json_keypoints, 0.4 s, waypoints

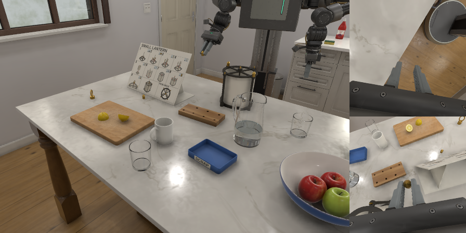R 618 -241 277, 63 -24 -74, -35 -94 1, 16. L 447 283 179, -1 1 -100, -100 -4 1, 28. Base. Camera 1889 206 622, -79 -38 -48, -44 90 0
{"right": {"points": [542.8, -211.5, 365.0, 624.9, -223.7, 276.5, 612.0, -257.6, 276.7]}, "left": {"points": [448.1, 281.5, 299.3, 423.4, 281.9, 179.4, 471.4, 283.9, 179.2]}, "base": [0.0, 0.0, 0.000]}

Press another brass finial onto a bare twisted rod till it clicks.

{"right": {"points": [548.1, -204.8, 347.4, 625.8, -180.0, 258.7, 629.4, -199.9, 258.7]}, "left": {"points": [448.7, 280.8, 299.4, 424.0, 281.3, 179.5, 472.0, 283.3, 179.2]}, "base": [0.2, 0.0, 0.000]}
